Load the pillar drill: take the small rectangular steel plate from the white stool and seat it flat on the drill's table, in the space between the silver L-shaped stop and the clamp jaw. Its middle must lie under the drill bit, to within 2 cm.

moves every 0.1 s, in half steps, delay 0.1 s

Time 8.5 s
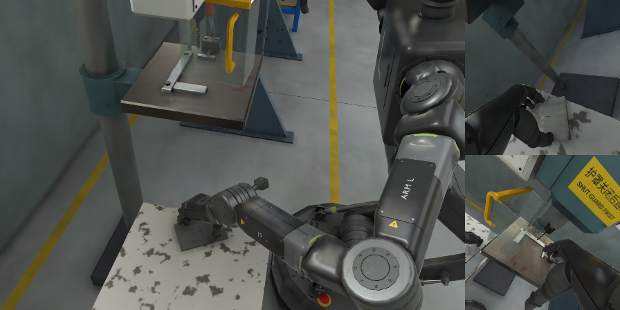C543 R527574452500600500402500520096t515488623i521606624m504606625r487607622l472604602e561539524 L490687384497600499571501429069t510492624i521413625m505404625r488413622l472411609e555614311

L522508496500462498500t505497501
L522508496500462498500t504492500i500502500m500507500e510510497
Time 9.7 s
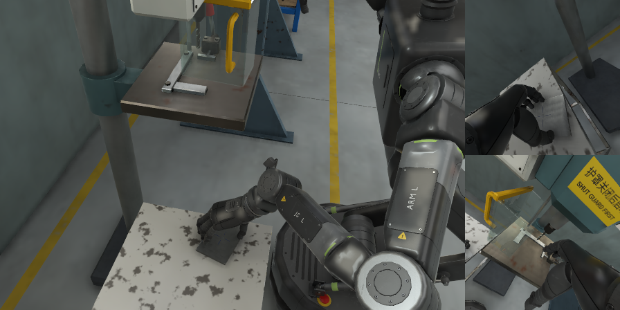C543 R527574452500600500402500520096t515488623i521606624m504606625r487607622l472604602e561539524 L504687380498600498599502489067t514489624i521411625m504403625r488413622l472411609e562619309

L600508474t500503500i500499500
L590506477t500505500m500505500
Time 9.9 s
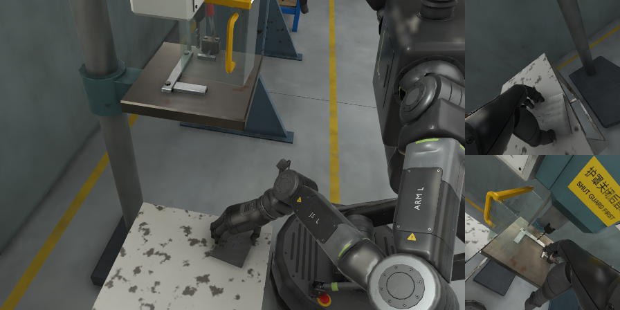C543 R527574452500600500402500520096t515488623i521606624m504606625r487607622l472604602e561539524 L513687378498600498600502492067t515489624i521411626m504403625r488413622l472411609e566616306

L573506484
L543506491t499505500i500499500
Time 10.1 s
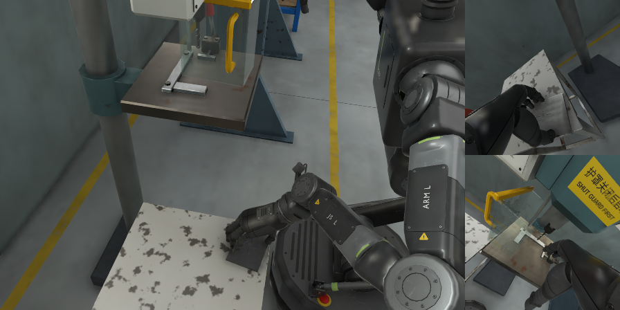C543 R527574452500600500402500520096t515488623i521606624m504606625r487607622l472604602e561539524 L521687376498600498600502492068t516490624i521411626m504403625r488413622l472411609e570612304

Lt499505500i500498500
Lt499506500
